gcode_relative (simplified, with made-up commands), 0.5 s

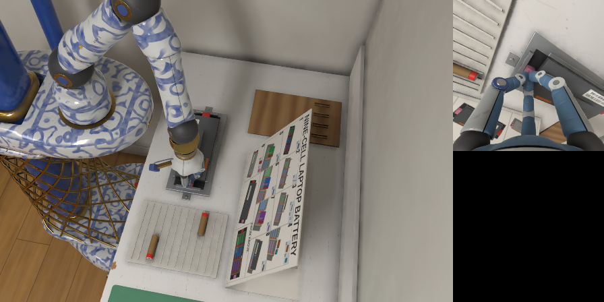R 372 -111 44, 0 1 -100, 0 100 1, 0, tips 0 -6 147, 7 4 147, -6 4 148. Base. Camera 566 -728 1213, -8 53 -85, 99 17 2

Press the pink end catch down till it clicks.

G91 G1 X-0.2 Y0.2 Z18.8 A0.0 B0.0 C0.0 S42.1
M100 (thumb) 0.0 -28.8 2.1
M100 (index) 25.1 14.3 2.0
M100 (middle) -27.2 16.2 2.7
